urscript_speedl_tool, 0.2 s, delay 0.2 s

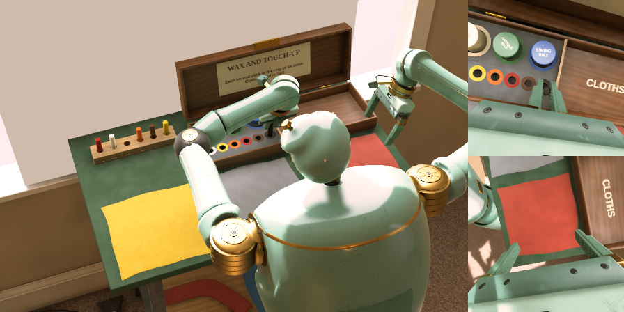R 376 1337 1407, -32 94 -11, -34 -1 94, 110. L 81 1402 1491, -15 91 39, 94 1 34, 14. Base. Camera 2272, -1 72 70, 100 2 0

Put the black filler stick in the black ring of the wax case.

speedl(in_tool([0.000, 0.000, 0.000, 0.00, 0.00, 0.00]), a=5) # right
rq_move(0) # right
speedl(in_tool([-0.004, 0.000, 0.007, -0.01, 0.02, 0.02]), a=5) # left
rq_move(235) # left
set_base([0.000, 0.000, 0.00])
